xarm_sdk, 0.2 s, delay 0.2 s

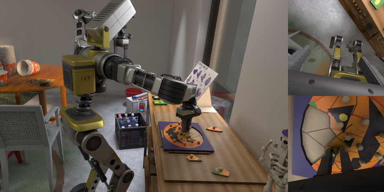R 320 -400 45, 0 0 -100, -99 13 0, 18. L 287 184 310, 0 0 -100, 0 -100 0, 110. Base. Camera -435 -988 549, 59 73 -34, 79 -61 6
right.set_servo_cartesian([319.7, -399.9, 44.8, -179.8, 0.1, -97.4])
right.set_gripper_position(137)
left.set_servo_cartesian([287.5, 184.0, 310.0, 180.0, 0.0, 0.0])
left.set_gripper_position(850)
base.move(0.0, 0.0, 0.0)

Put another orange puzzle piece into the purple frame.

right.set_servo_cartesian([342.5, -407.1, 71.5, -179.9, 0.2, -96.7])
